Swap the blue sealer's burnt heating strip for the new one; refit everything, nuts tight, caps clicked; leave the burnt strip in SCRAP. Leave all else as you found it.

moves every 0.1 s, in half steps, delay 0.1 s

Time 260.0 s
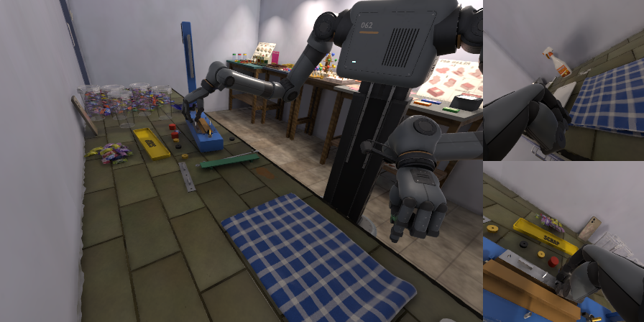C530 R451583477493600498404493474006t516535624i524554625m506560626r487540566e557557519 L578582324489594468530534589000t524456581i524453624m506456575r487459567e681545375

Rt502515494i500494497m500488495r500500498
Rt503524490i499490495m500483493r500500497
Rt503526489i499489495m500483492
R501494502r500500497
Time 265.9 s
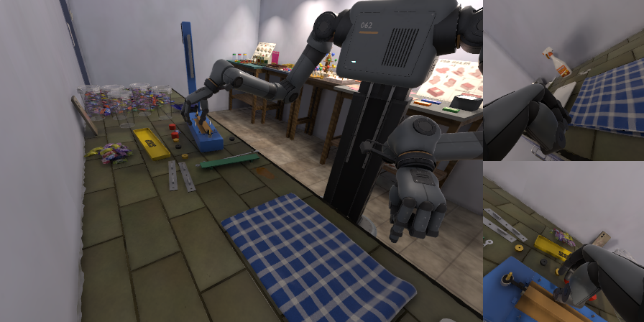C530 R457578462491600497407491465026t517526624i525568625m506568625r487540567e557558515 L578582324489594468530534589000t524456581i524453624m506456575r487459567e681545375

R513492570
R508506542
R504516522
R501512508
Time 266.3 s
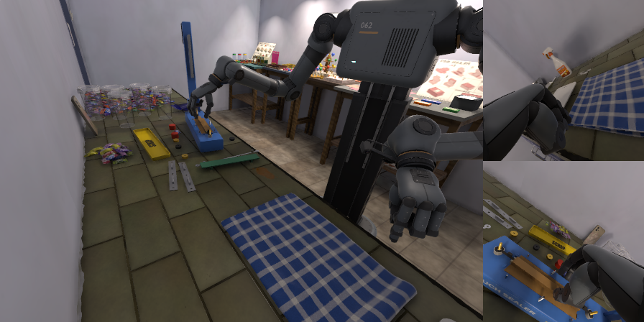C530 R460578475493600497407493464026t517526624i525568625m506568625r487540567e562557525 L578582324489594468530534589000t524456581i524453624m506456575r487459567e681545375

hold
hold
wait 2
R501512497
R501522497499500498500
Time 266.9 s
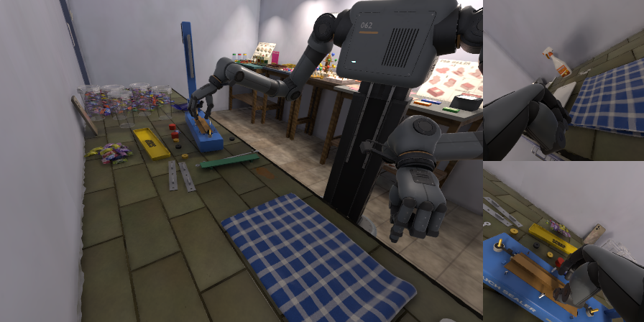C530 R460579476493600498407493464026t517526624i525568625m506568625r487540567e563558524 L578582324489594468530534589000t524456581i524453624m506456575r487459567e681545375

R500526500
R499522498t500504500i500497500m500497500
R500516500t500506500i500495500m500495500
R500512500i500495500m500495500
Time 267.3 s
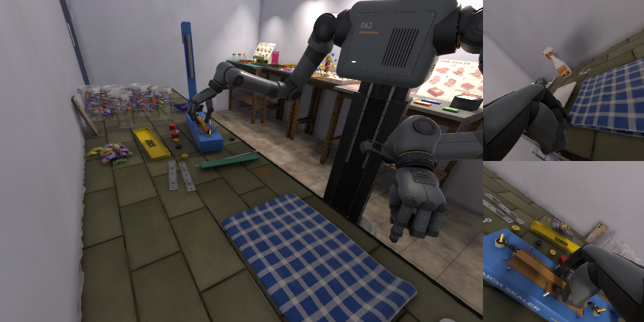C530 R460583475494600497407493464025t516526624i525568625m506568625r487540567e563558524 L578582324489594468530534589000t524456581i524453624m506456575r487459567e681545375

Rt501507500i499495500m500495500
Rt501507499i499495500m500495500
Rt501508499m500499500
R498514501t501510499i500500499m500501500
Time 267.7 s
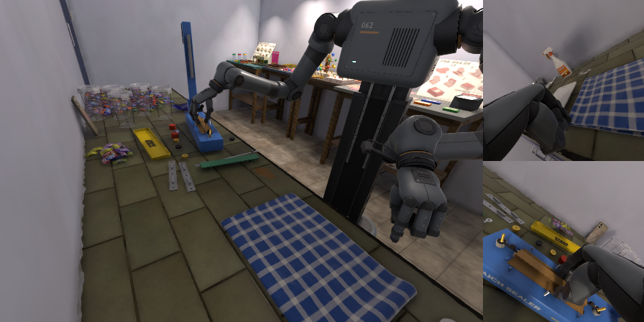C530 R460583475494600497407493464017t516528625i525562625m506562625r487540567e563558524 L579582324489594468530534589000t524456581i524453624m506456575r487459567e681545375

Ri500500499
R498512501t501511498
R498506501t501512498
R496498500i500499500m500499499
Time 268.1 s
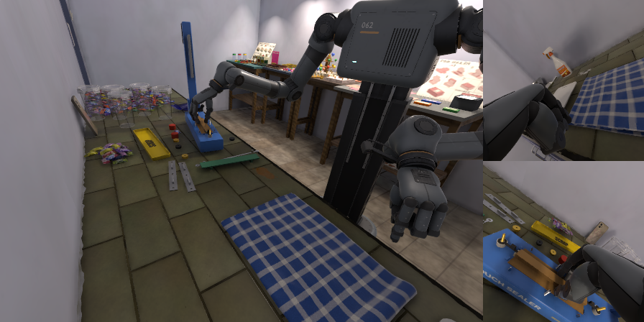C530 R461583475494600497407494464017t516530625i525563625m506564625r487540567e563558524 L579582324489594468530534589000t524456581i524453624m506456575r487459567e681545375

R496488500t501512498
R498478501t501508498i500497500m500496499
R498474501t502515495i499493498m500493498r500500498
R497478499t503522491i499490496m500490496r500500497
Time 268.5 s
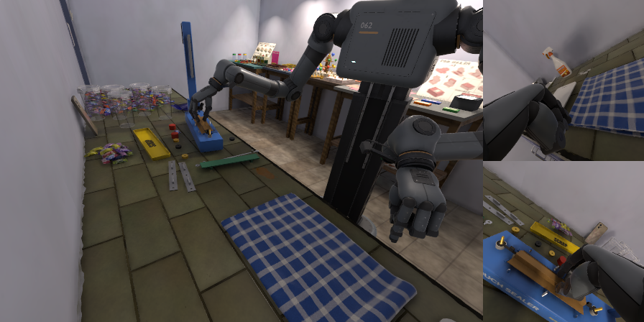C530 R460579475494600497407493464006t517539624i525560624m506562625r487540566e562557524 L578582324489594468530534589000t524456581i524453624m506456575r487459567e681545375

Rt503520492
R500496500m500489495r500500497
R501500502r500500497
Rt502514494r500500497
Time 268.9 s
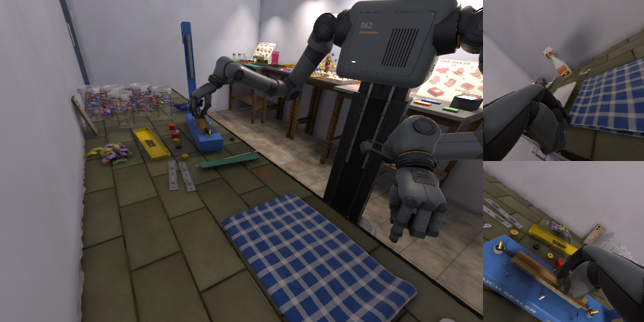C530 R460578475494600497407493464000t517545622i525558623m506564626r487540563e562557524 L578582324489594468530534589000t524456581i524453624m506456575r487459567e681545375

Rr500500497
hold
Rr500501497
hold
hold
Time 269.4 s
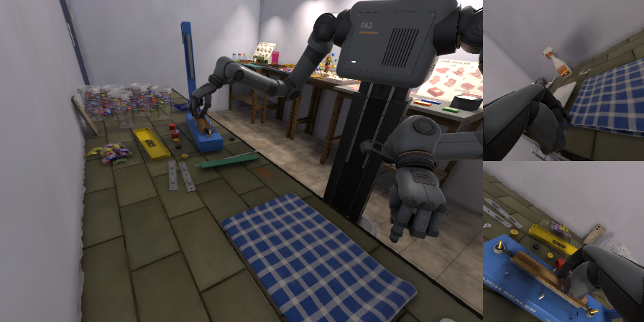C530 R460578475494600497407493464000t517545622i525558623m506564626r487541559e562557524 L578582324489594468530534589000t524456581i524453624m506456575r487459567e681545375

R503502501499500507500r500501499
R508506503495500515500
R510508504493500520500
R510510503493500525500r500501499
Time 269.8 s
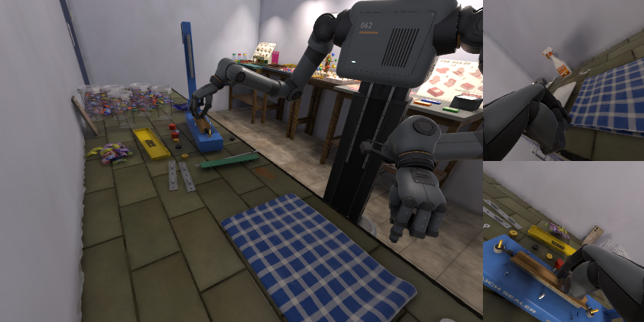C530 R461579476487599494408486464000t517545621i525558623m506564626r487542557e568559526 L578582324489594468530534589000t524456581i524453624m506456575r487459567e681545375

R510512503491500527500
R510512503491500525500
R508512503492500523500
R505510502492500518500t502512494
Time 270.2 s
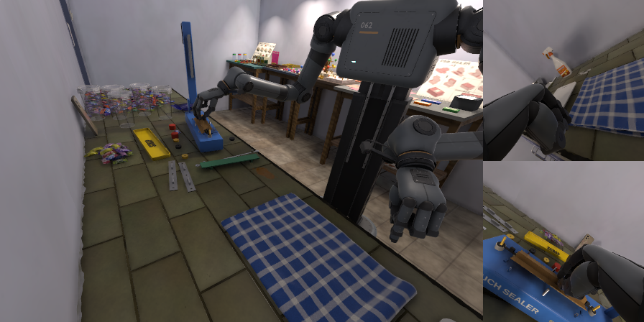C530 R462580476469594488412467466000t517545621i525558623m506564626r486543556e579561526 L578582324489594468530534589000t524456581i524453624m506456575r487459567e681545375

R503508503496500510500t501503498i500499500m500494497r500499502
Rt501488502i500505501m500505500r500499505
R500508500t500478504i501509502m500510502r500498509
Rt500479503i501509501m500510502r500499508
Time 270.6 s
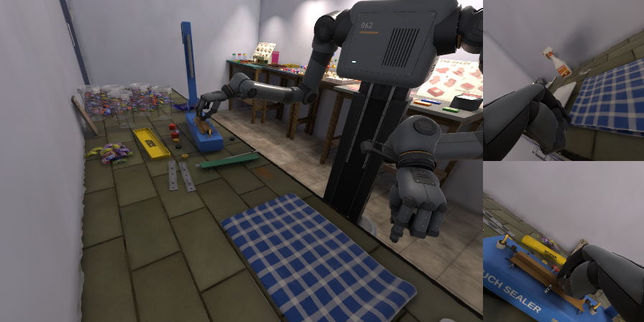C530 R463582476463592485415460466000t517546620i525559623m506558623r487542558e582561525 L578582324489594468530534589000t524456581i524453624m506456575r487459567e681545375

hold
Rr500500502
Rm500501500
Rt500496501
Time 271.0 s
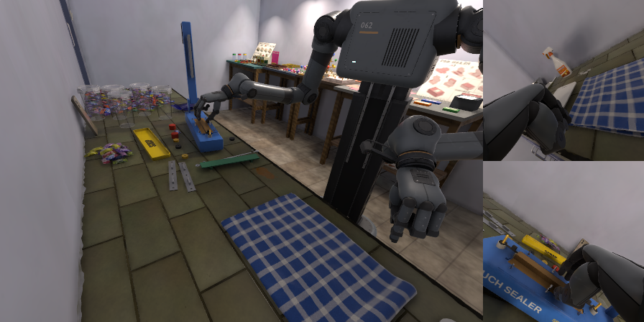C530 R463581476463592485415460467024t517528623i525568624m506567625r487541566e582561525 L578582324489594468530534589000t524456581i524453624m506456575r487459567e681545375

R496500500504500490500
R493500499508500482500
R490500497510500477500t499496501
R490498496510500472500t499498500
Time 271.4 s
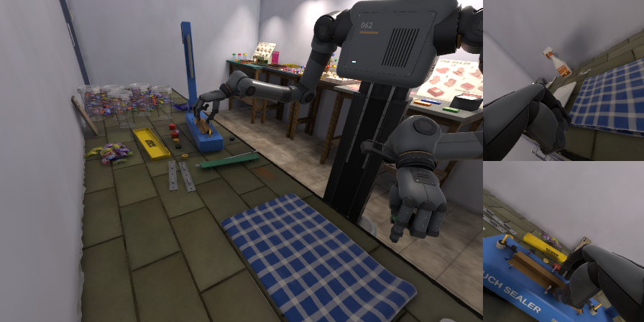C530 R462581476469594488412467466026t517525624i525568624m506568625r487540566e578561526 L578582324489594468530534589000t524456581i524453624m506456575r487459567e681545375

R490496496512500470500
R490496496512500471500t500501500
R490496497511500474500t500502500
R492496497509500479500
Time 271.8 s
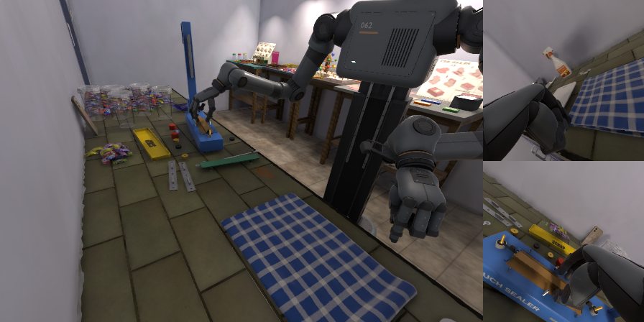C530 R461581476489599496407489464028t516524624i525568624m506568625r487540566e565558525 L578582324489594468530534589000t524456581i524453624m506456575r487459567e681545375

R495498498506500487500
R500500500
hold
hold
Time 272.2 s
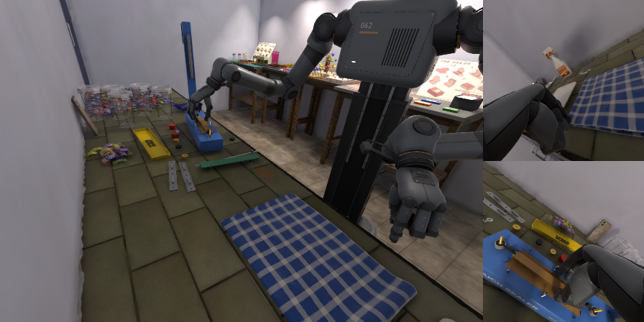C530 R460581475500600501407500464026t517525624i525568624m506568625r487540566e559556524 L578582324489594468530534589000t524456581i524453624m506456575r487459567e681545375

hold
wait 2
R500506500
R499514498499498498500
R499518498
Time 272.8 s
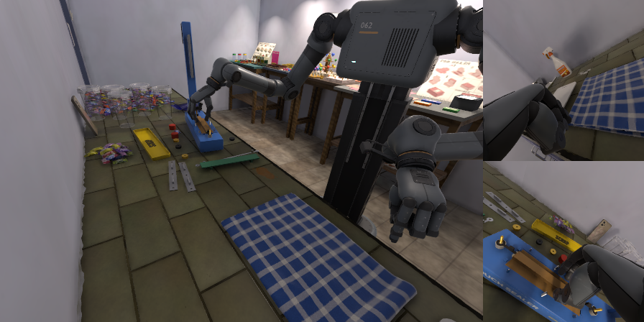C530 R460582475500600500407500464026t517525624i525568624m506568625r487540566e559557524 L578582324489594468530534589000t524456581i524453624m506456575r487459567e681545375

R497514499t500503500i500499501m500497500
R500510500t500506500i500497501m500495500
Ri500496500m500495500
Rt500507500i499494500m500495500
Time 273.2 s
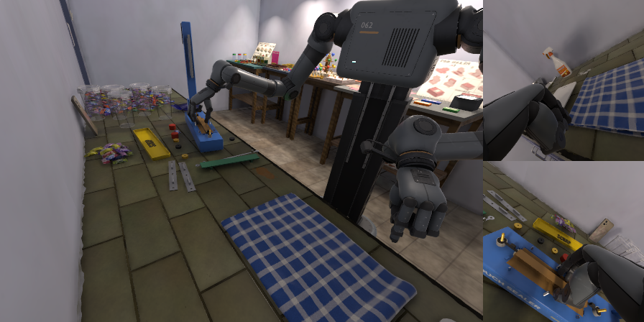C530 R460583475500600500407500463024t516526624i525567625m506565625r487540566e559557523 L579582324489594468530534589000t524456581i524453624m506456575r487459567e681545375

R498512501t501507500i499494500m500495500
Rt501507499i499494500m500495500
Rt501509499i500498500m500500499
Rt500509499i500499499m500501499
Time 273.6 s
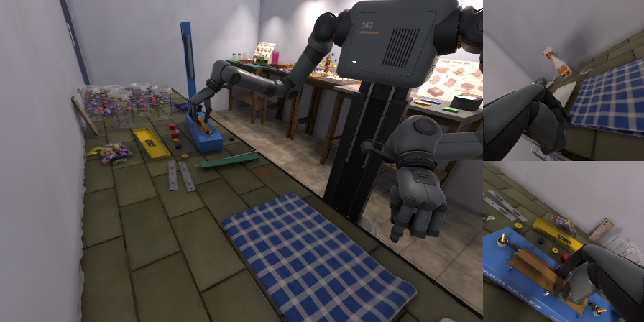C530 R460583475500600500407500463014t516531624i525561625m506561625r487540566e559557523 L579582324489594468530534589000t524456581i524453624m506456575r487459567e681545375

Rt501506499i500496499m500497499
Rt501508497i499492498m500493498r500500498
Rt502513496i499489497m500490497r500500497
Rt502514495
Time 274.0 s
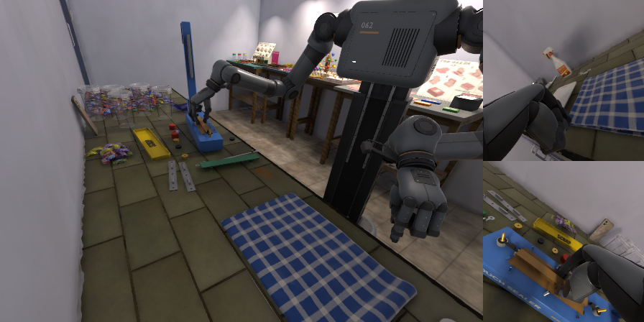C530 R460583475500600500407500463012t516532624i525560625m506561625r487540565e559557523 L578582324489594468530534589000t524456581i524453624m506456575r487459567e681545375

Rt502515495r500500497
Rm500493497r500500497
hold
R501510504r500500497 L498500501
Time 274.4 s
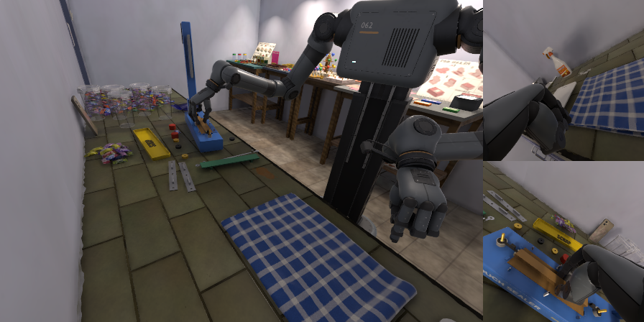C530 R460583475500600500407500463011t516532624i525560625m506560625r487541562e559557523 L578582324489594468530534589000t524456581i524453624m506456575r487459567e681545375

R501502504
R501494502
R498484501r500501498
R498476501
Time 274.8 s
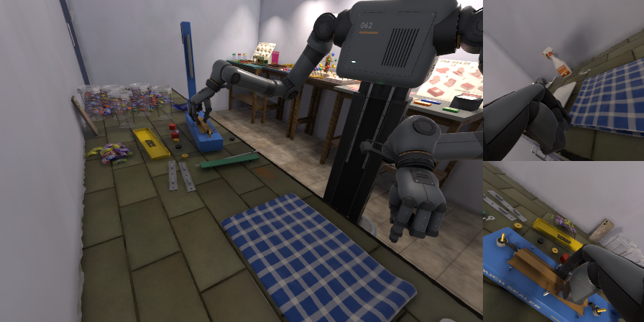C530 R460582475501600500407501463011t516532624i525560625m506560625r487541559e559556524 L578582324489594468530534589000t524456581i524453624m506456575r487459567e681545375

R500476500
R499480498r500501498
R499486496
hold
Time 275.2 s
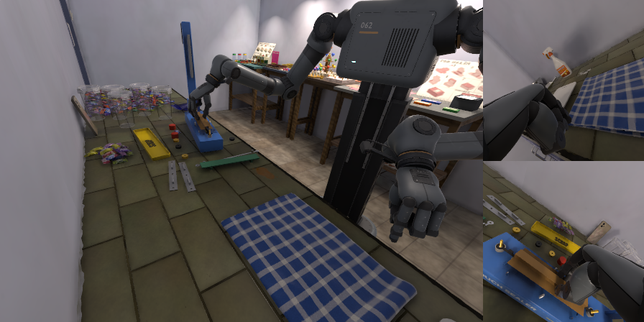C530 R459578475500600500407500463011t516532624i525560625m506560625r487542557e557556524 L578582324489594468530534589000t524456581i524453624m506456575r487459567e681545375

hold
L502500499
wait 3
R501486497
R504472490
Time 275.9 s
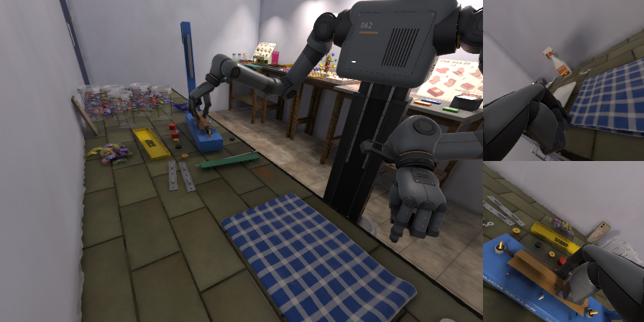C530 R460578475501600500407501463011t516532624i525560625m506560625r486542556e557556523 L578582324489594468530534589000t524456581i524453624m506456575r487459567e682545375

R513472467
R524482441
R535494415
R541500393
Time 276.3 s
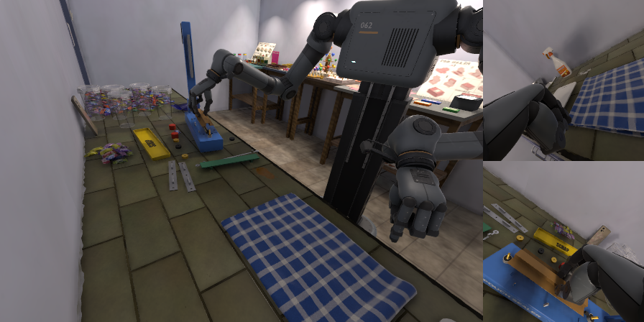C530 R463573466500600500407500463011t516532624i525560625m506560625r486542556e556557519 L578582324489594468530534589000t524456581i524453624m506456575r487459567e682545375

R546502383
R548502382
R548502382498500501500e495506444
R547504380
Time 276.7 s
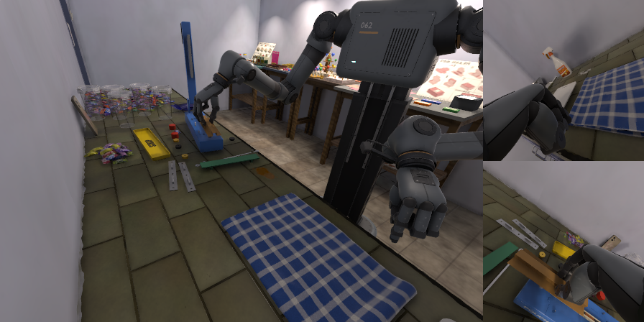C530 R473573441500600500407500463011t516532624i525560625m506560625r486542556e555559506 L578582324489594468530534589000t524456581i524453624m506456575r487459567e682545375

R547504380498498501500
R548502382
R548502382
R546504383
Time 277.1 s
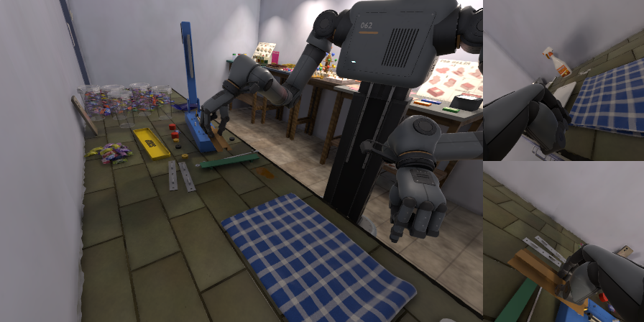C530 R482574418500600499407500463011t516532624i525560625m506560625r486542556e554559495 L578582324489594468530534589000t524456581i524453624m506456575r487459567e682545375

R545510387498500501500e487482441
R541522398e481480454
R531548425e490488470
R520572453e490492491
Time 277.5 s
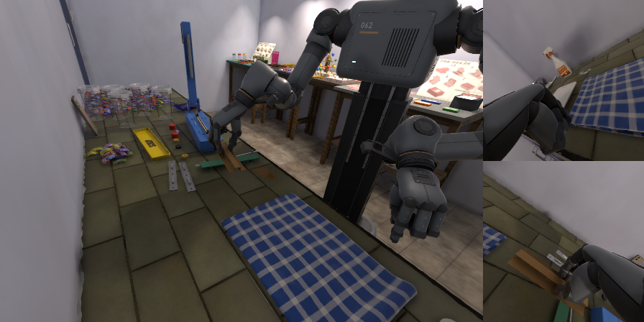C530 R491577394499600499407499463011t516532624i525560625m506560625r486542556e552555481 L578582323489594468530534589000t524456581i524453624m506456575r487459567e682545375

R509580479e492498507 L498500501
R500572496e500504511
R499554503
R499532503t502511497i499493498m500495498
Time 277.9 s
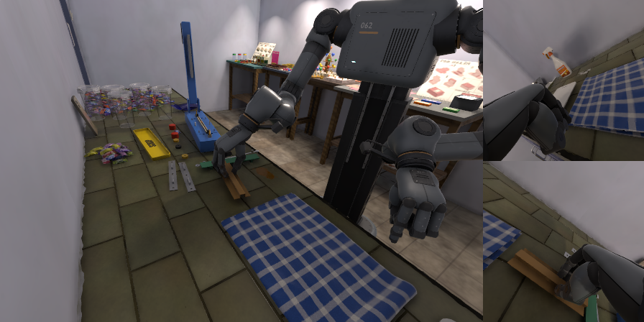C530 R494592388499600499407499463011t516532624i525560625m506560625r486542556e551554481 L578583324489594468530534589000t524456581i524453624m506456575r487459567e681545375

R500514500t501504499i500498499m500498499 L502498499
R502504499t500499500i500501500m500501500
Rt500499500i500501500
Rt500498500i500502500m500502500
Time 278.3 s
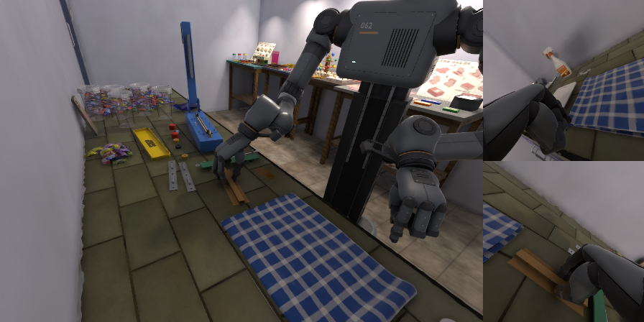C530 R494596388499600498407499463014t516531624i525561625m506561625r486542556e552555481 L578582324489594468530534589000t524456581i524453624m506456575r487459567e681545375

Rt500498500i500502500m500502500
Rt500495500i501507500m500506500r500499502
Rt500493500m500506500r500499505
Rt500493500r500500506
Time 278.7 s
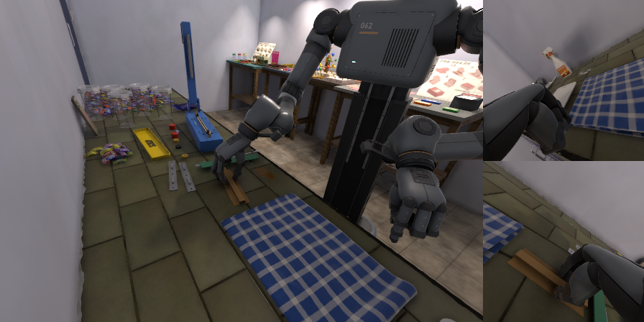C530 R494596388499600498407499463021t516528624i525566625m506565625r487542557e552555481 L578582324489594468530534589000t524456581i524453624m506456575r487459567e681545375

Rt500494500r500499506
Rr500499505
Rr500499504
Rt501499500
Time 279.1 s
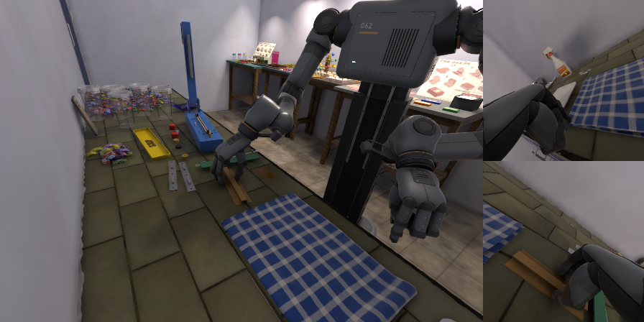C530 R494596388499600498407499463030t516522624i525569625m506568625r487540565e552555481 L578582324489594468530534589000t524456581i524453624m506456575r487459567e681545375

Rt501501499i500500499
R498492501r500500501
R498478501t500502500
R496462510t500503500i500496500m500495499
R491456527t500503501m500495500
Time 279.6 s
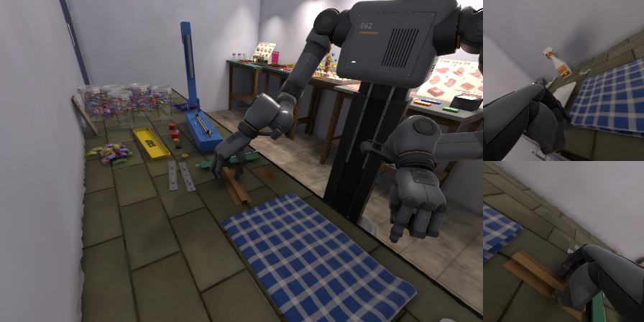C530 R494594388499600498407499463029t517523623i525568624m506568625r487540567e552555481 L578582324489594468530534589000t524456581i524453624m506456575r487459567e681545375

R480458553501500502500t500504500i500496500 L501500502
R470466581t500504500i500497500
R460472604499502503500t499504500 L499500503
R456474612t499500500i500501500m500499500e496504588
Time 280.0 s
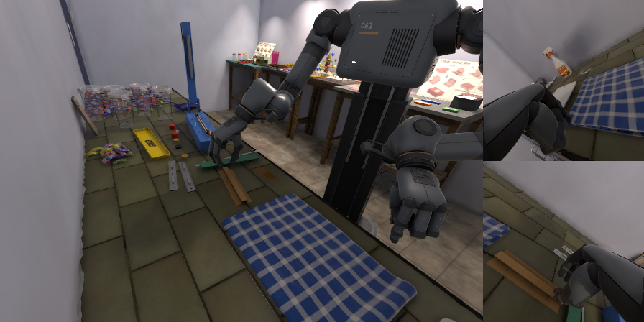C530 R489585401498600498407498463019t517528623i525563624m506563625r487540567e551557493 L578582324489594468530534589000t524456581i524453624m506456575r487459567e681545375

R457474614501500502500t500504499i500498499m500497499r500500499
R458472611501500504500t500502500i500499500m500500499r500499500 L502500499
R458472610t500503499m500499499r500500499 L502500499
R458472610499500503500t501506499i500497500m500498499r500500498
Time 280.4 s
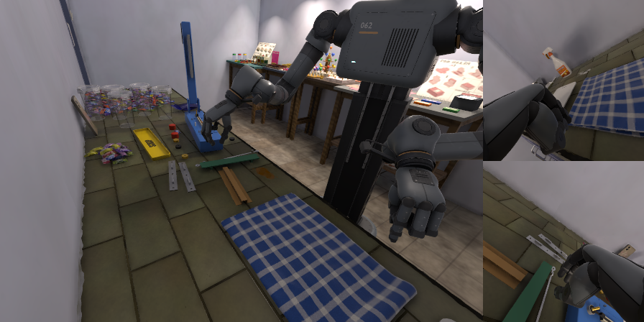C530 R480580423496600498407496463015t517530623i525562624m506561624r487540566e550556507 L578582324489594468531534589000t524456581i524453624m506456575r487459567e681545375

R462476599499500503500t501511497i500495498m500495498r500500497
R469482584501502502500i500495498r500500497
R478492558t499495502i500503501m500503502r500500502
R488508530m500505502
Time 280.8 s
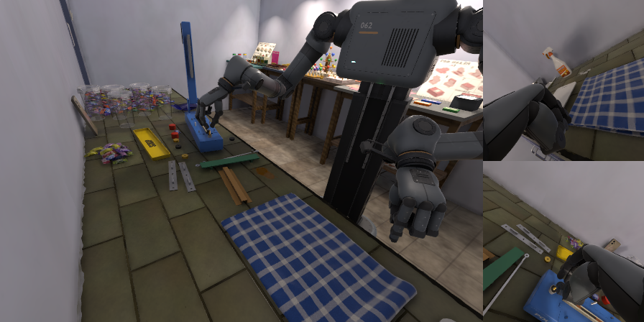C530 R472575444495600497407494464002t518539621i525558623m506558622r487540564e552554521 L578582324489594468531534589000t524456581i524453624m506456575r487459567e682545375

R494516513
hold
hold
hold
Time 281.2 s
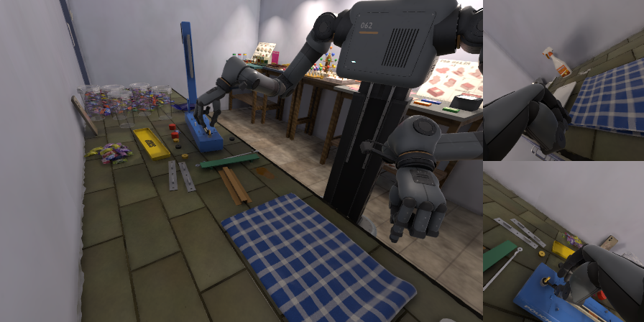C530 R471576448495600498407494464015t516531624i525562625m506563624r487540566e553554523 L578582324489594468530534589000t524456581i524453624m506456575r487459567e682545375

hold
hold
R500512500
R502522499499500503500
R502526499
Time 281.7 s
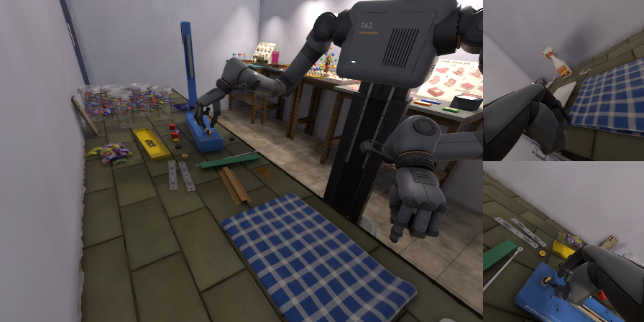C530 R471579448494600497407493464015t516531624i525562625m506563624r487540566e554554523 L578582324489594468530534589000t524456581i524453624m506456575r487459567e682545375

R500524500t500504500i500497500m500498500
R500516500t500507500i500495500m500496500
R500506500500498500500i499494500m500496500
Rt500506500i499494500m500495500
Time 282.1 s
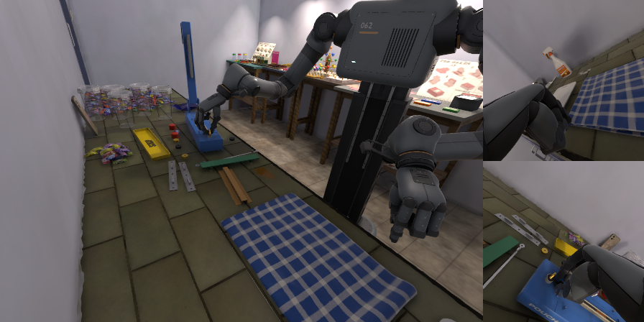C530 R471582448493600497407493463006t516536624i524558625m506559624r487540566e555555524 L578582324489594468530534589000t524456581i524453624m506456575r487459567e682545375

Rt500506500i499494500m500495500
Rt500503499i499495499m500495500
R500500500t501500499i500499499m500495500
Rt501506498i500495498m500499499
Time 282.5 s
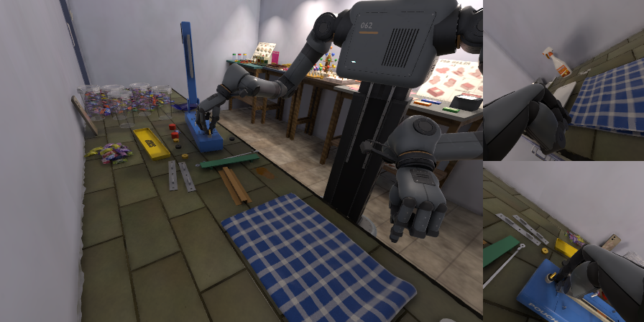C530 R471582448493600497407493463001t516538624i524555625m506554625r487540566e555555524 L578582324489594468530534589000t524456581i524453624m506456575r487459567e682545375

Rt502513496i499493498m500498498r500500498
Rt502518494i499491497m500496497r500500497
Rt502514496i499492497m500496498
R500492500503500501500r500500497
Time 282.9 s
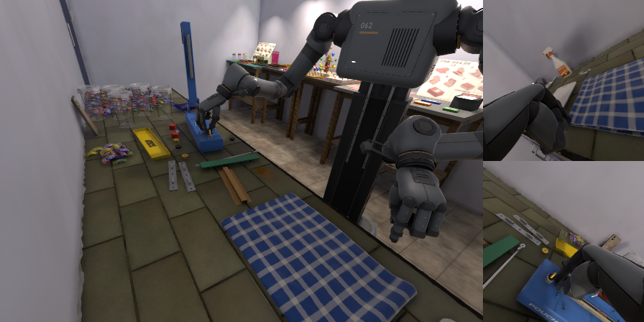C530 R471582448493600497407493463000t516540624i524555625m506555624r487540564e555555524 L578582324489594468530534589000t524456581i524453624m506456575r487459567e682545375

R500486500r500500497e491494504
R500480500503500503500i499491497m500494497
R500482500t502514495i499490497r500500497
R500484500504500500500t502512496i499491497m500497498
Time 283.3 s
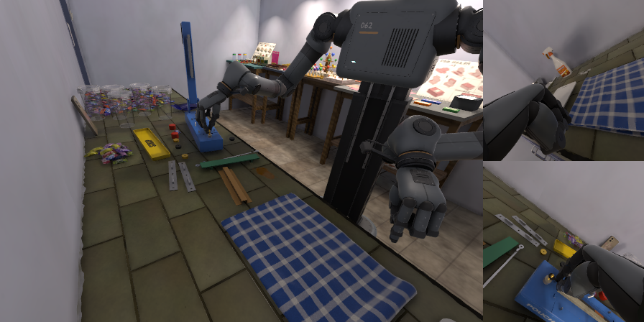C530 R471579448492600499407492463000t516541624i524555625m506554624r487540561e554554524 L578582324489594468530534589000t524456581i524453624m506456575r487459567e682545375

R498484501504500500500r500501497
R498484501505500502500
R498482501m500497499r500501498
R501482502503500501500
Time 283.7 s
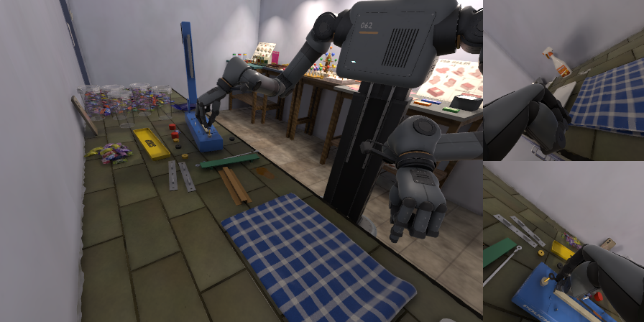C530 R470575448491600503407493463000t516540624i524555626m506554624r487541558e552553523 L578582324489594468530534589000t524456581i524453624m506456575r487459567e682545375

R501484502503500501500
R499484503505500502500r500501499
R499486503
R501492502
